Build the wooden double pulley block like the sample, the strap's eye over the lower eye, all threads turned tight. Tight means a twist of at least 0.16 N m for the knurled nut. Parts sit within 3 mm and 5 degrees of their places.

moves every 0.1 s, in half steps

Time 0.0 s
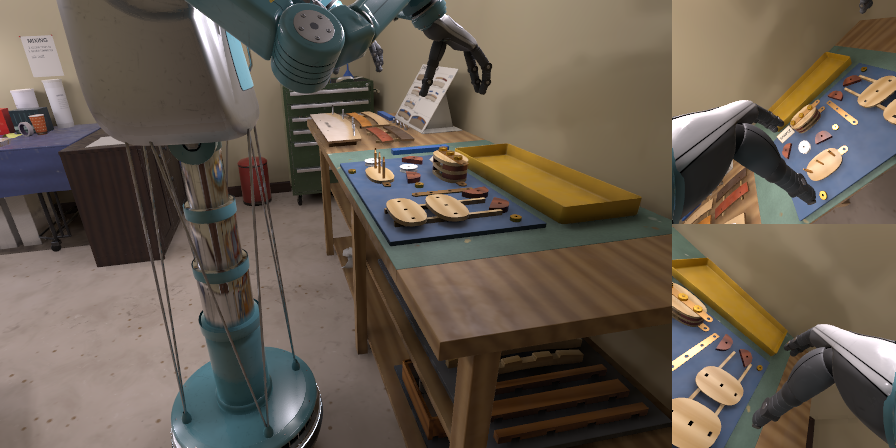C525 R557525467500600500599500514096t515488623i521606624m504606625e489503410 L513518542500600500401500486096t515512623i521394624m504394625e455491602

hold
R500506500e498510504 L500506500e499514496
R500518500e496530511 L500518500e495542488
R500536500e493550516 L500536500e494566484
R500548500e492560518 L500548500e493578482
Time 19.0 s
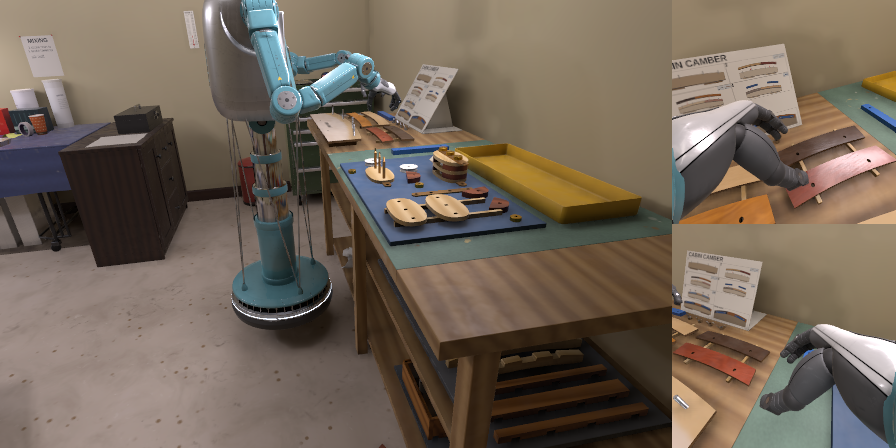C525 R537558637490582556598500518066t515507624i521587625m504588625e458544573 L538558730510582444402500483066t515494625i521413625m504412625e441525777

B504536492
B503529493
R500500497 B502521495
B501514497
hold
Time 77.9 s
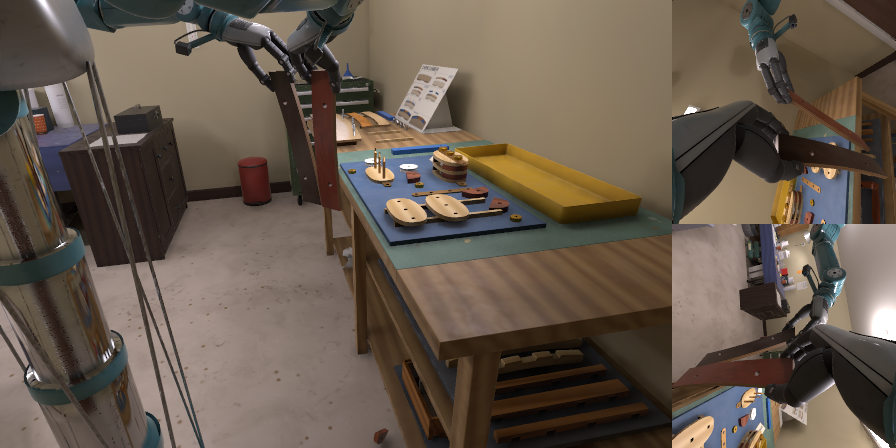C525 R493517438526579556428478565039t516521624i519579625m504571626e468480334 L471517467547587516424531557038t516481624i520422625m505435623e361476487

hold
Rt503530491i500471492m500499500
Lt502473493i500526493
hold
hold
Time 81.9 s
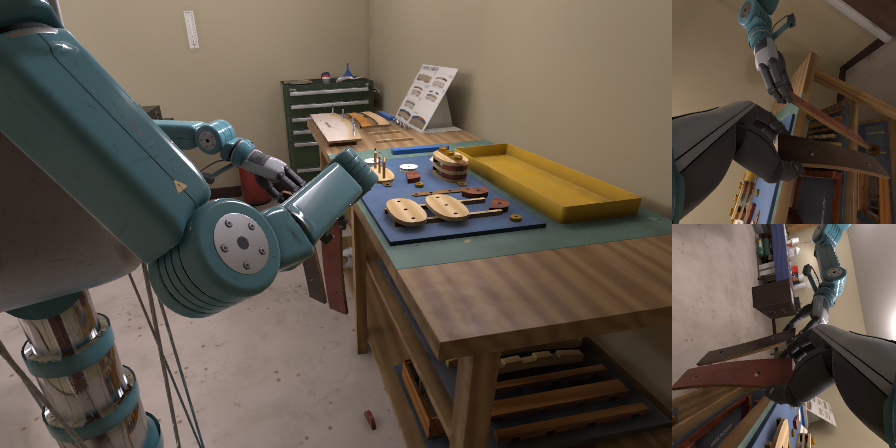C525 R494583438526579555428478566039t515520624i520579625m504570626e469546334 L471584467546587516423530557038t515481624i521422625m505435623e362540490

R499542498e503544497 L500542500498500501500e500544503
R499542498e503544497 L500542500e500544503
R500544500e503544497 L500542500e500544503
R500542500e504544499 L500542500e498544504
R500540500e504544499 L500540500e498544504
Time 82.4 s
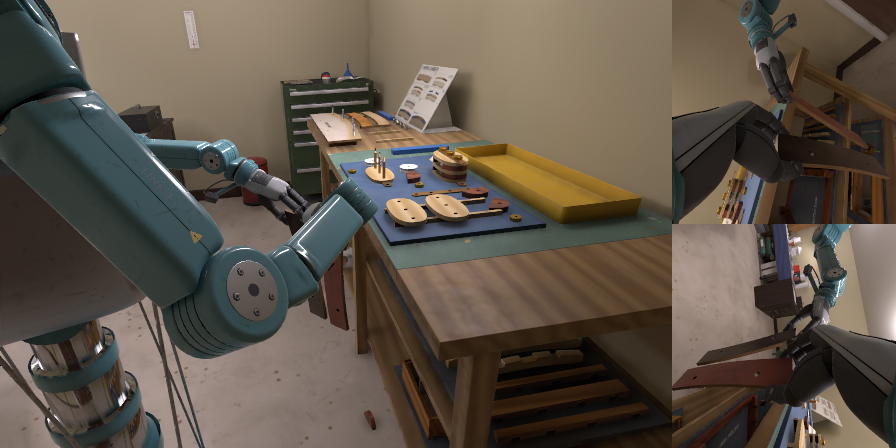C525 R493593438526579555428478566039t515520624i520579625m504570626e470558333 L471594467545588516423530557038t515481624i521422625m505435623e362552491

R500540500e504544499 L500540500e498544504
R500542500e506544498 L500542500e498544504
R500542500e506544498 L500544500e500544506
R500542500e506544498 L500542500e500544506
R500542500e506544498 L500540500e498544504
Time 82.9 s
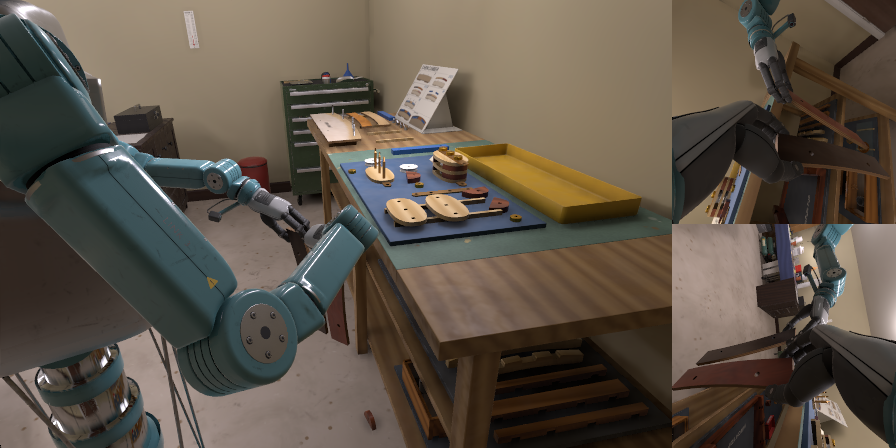C525 R493606438526579555428478566039t515520624i520579625m504570626e472570333 L471606467545588516423530557038t515481624i521422625m505435623e362564492

R500540500e507542496 L500540500e498544504
R500538500e507542496 L500538500e500544506
R500532500e509542495 L500532500e500542506
R500526500e509538495 L500526500e500538506
R500518500e507526496 L500518500e500526506
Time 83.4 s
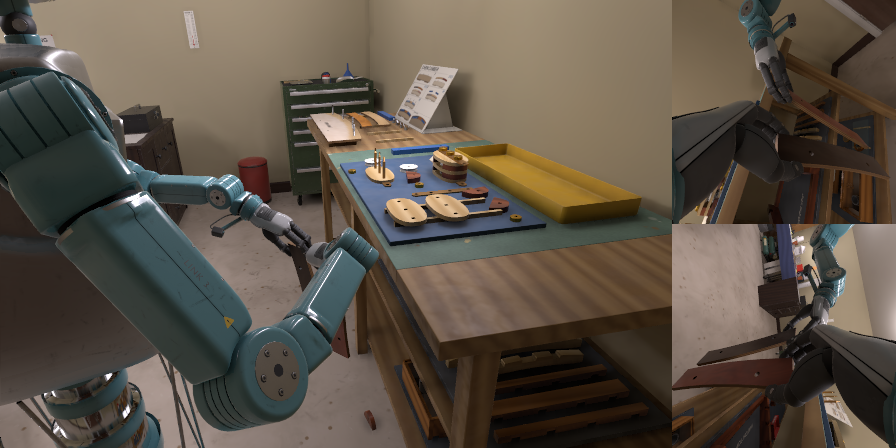C525 R493615438526579555428478566039t515520624i520579625m504570626e474581332 L471616467545588516423530557038t515481624i521422625m505435623e362575494

R500512500e506514498 L500512500e500514503
L500506500502500499500e498504501
Le498500501
Rt503530491i500472493m500498499
hold
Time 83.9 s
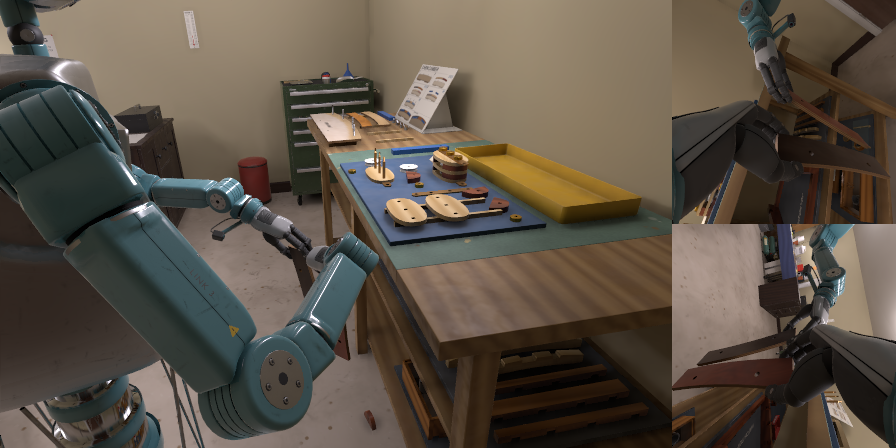C525 R493616438526579555428478566039t515520624i520579625m504570626e475583332 L471617467546587516423530557038t515481624i521422625m505435623e362577494

hold
hold
R500506500e503506497 L499506498e498506501
R500516500e506514498 L499516498e500516503
R500526500e506524498 L500526500e500526503
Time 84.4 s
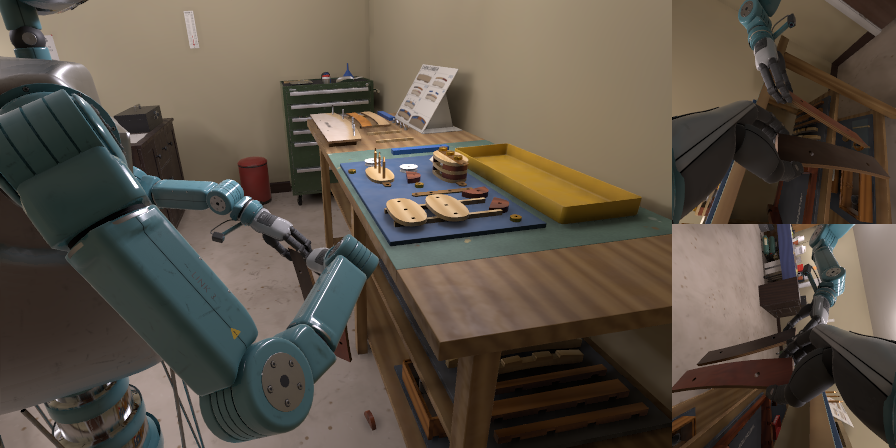C525 R493618438526579555428478566039t514520624i521579625m504570625e475584331 L471619467546587516423530557038t515481624i521422625m505435623e362578495

R500534500e507532496 L501534502e501534504
R500542500e507540496 L500542500e501542504
R502550499e507544496 L500550500498500501500e501546504
R502556499e506544498 L500556500e501548502
R500550500e506542498 L500550500e500546503
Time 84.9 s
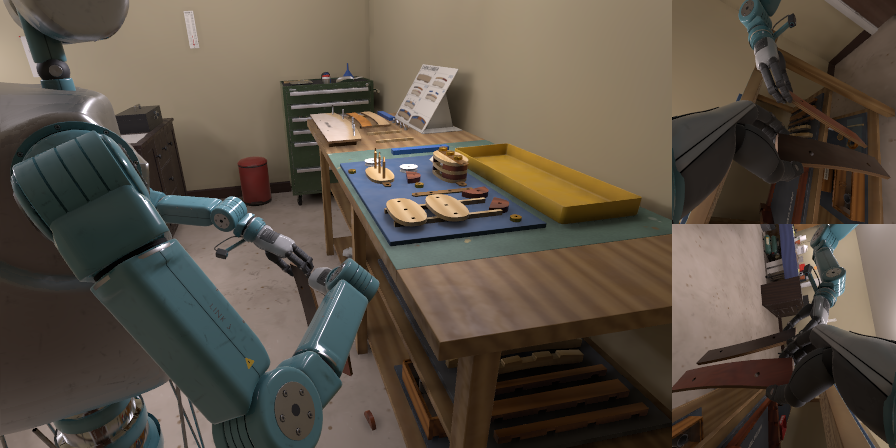C525 R494630438526579555428478566039t514520624i521579625m504570625e477594331 L471631467545588515423530557038t515481624i521422625m505435623e363590496

R498542501e509542498 L500542500e501544504
R500540500498500501500e509542498 L500540500e501544504
R500544500e509542498 L500542500e501546504
R500544500e509542495 L500544500e501546504
R500540500e509542495 L500540500e501546504
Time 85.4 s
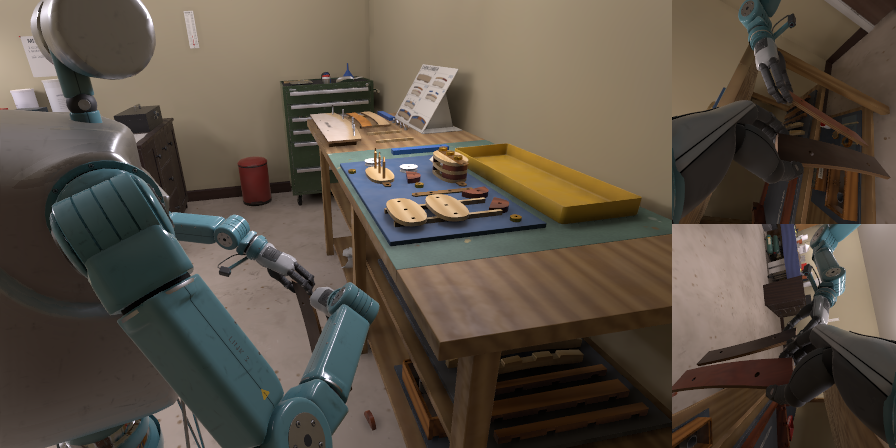C525 R493642438526580555428478566039t514520624i521579625m504570625e479606330 L471643467545588515423530557038t515481624i521422625m505435623e363602497

R500540500e509542495 L500542500e501546504
R500540500e509542495 L500542500t504473493i500525493m499501499e501546504
R500544500t506530491i500472493e509542495 L500544500e501546504
R500542500e510542497 L500542500e501544504
R500544500e509542495 L500542500e500546503
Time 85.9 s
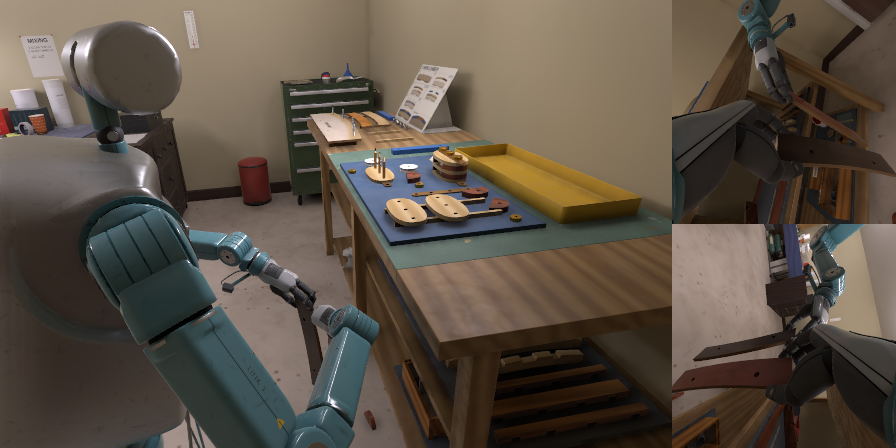C525 R493653438526580555428478566038t515520624i522579625m504569625e482617329 L471654467545588515423530557037t515481624i522422625m504436622e363614498

R500540500e510542497 L500540500e500546503
R500542500e510542497 L500542500e501546504
R500542500e510542497 L499542498e501544504
R500542500m500501500e510540497 L499544498e500544503
R500540500e510538497 L500542500t504472492i499526493m501500500e500544503
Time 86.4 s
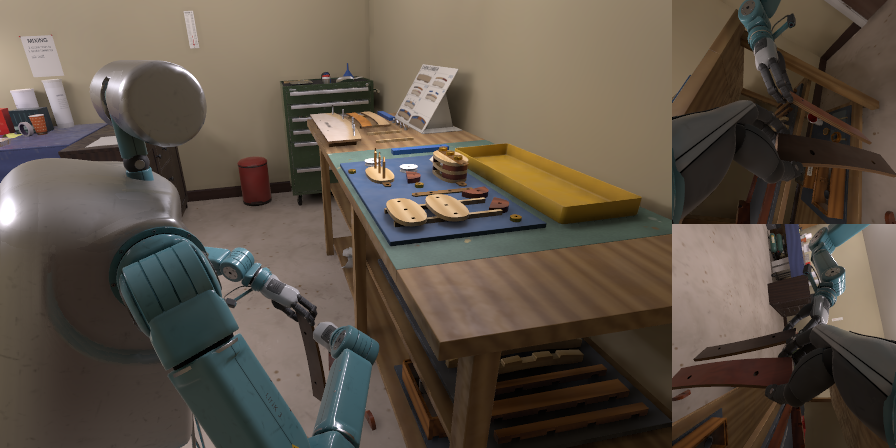C525 R493665438526580555428478566038t515520624i522579625m504569625e484628329 L471666467545588515423530557037t515481624i522422625m504436622e364626499

R500540500e512538495 L500540500e500544503
R500538500e512538495 L500538500e501544504
R500538500e512538495 L500538500e501544504
R500540500e512538495 L500540500t505472493e500544503
R500542500m500499500e513538497 L500540500e500544503
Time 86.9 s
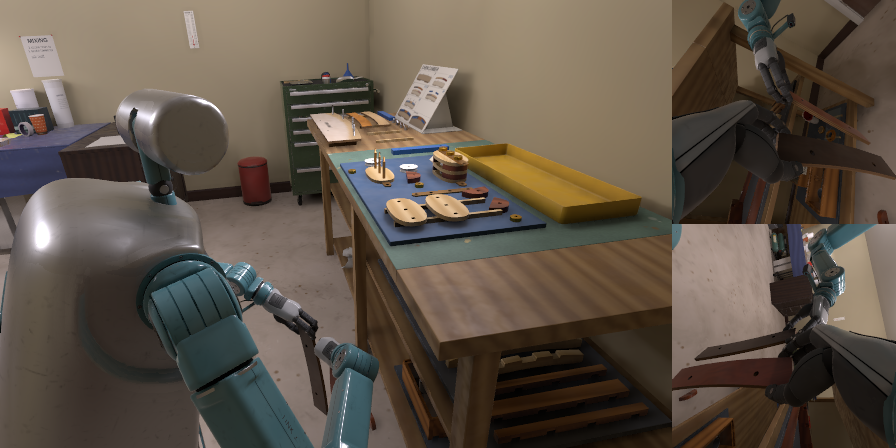C525 R493675438526580555428478566039t515520624i522579625m504570625e488638328 L471676467545588515423530557037t515481624i523423625m504436622e364638500

R500540500e515536495 L500538500e500544503
R500534500502500499500e516534494 L500536500e501542504
R500528500e516534494 L500528500t506473493i497525494e501540504
R500518500e515524495 L500518500502500499500e501530504
R500508500e513508497 L500508500e500514503
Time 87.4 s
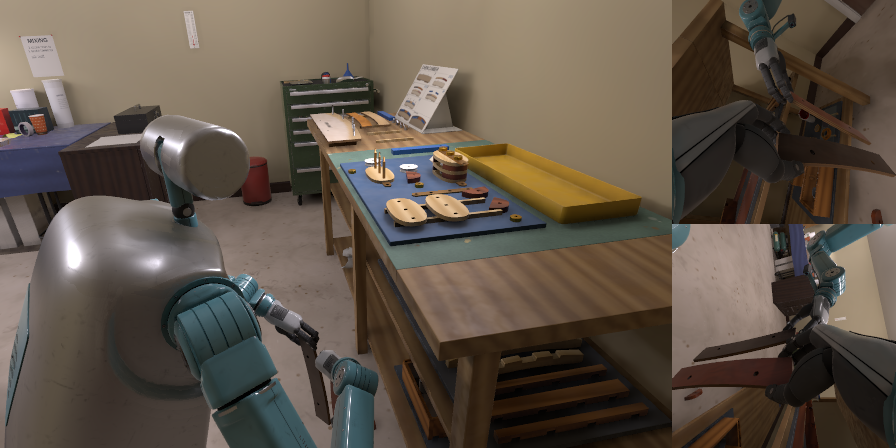C525 R494684438526579555428478566039t515520624i522579625m504570625e492647327 L471685467546588516423530557037t517481624i522422625m504436622e364648501

Re507498499 Le500502500
L500500500
R500502500 Lt503472492i499526493
hold
hold
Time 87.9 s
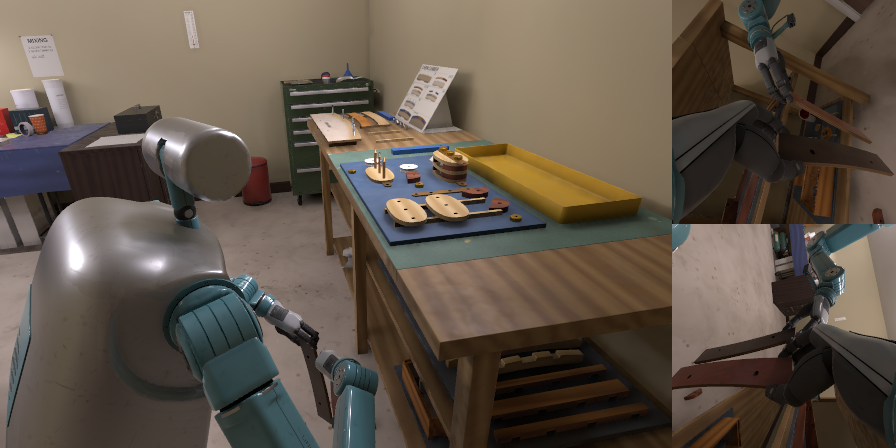C525 R494684438526579555428478566039t515520624i522579625m504570625e493647327 L471684467546587516423530557037t517481624i522422625m504436622e364649501

R500508497 L498508501499502498500
R502516496500502500500 L498516501
R503530492500504503500 L497530505500504500500t502472493m500501500
R504542489500506503500 L495540507500506500500
R507554486500508503500 L495552510498508501500
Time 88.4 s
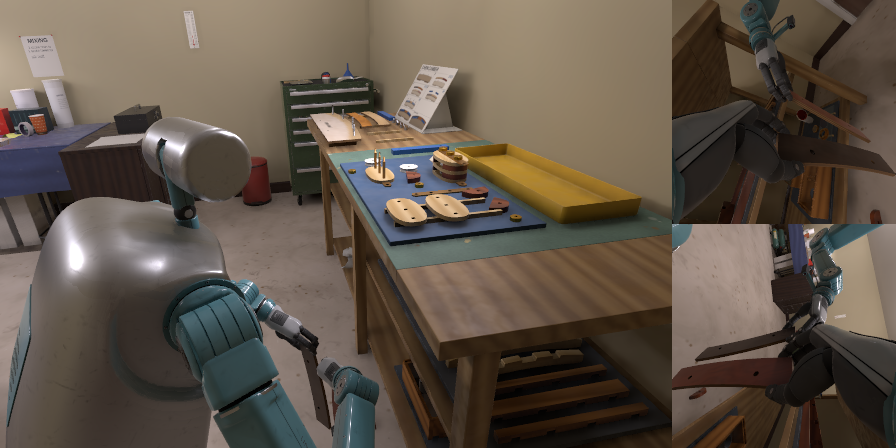C525 R494690437527579554430477568039t515520624i522579625m504570625e491647326 L470690468547587514425530559037t516481624i522422625m504435622e364648502

R508562485500508506500t506529491 L494560508497510500500
R508570482500510506500 L495568510497512500500
R510576481498512504500 L493574511497512500500t504473493i498525494
R509580479498512507500 L492576512500512500500
R510580478498510507500 L492578512500512500500t504475494m500499500
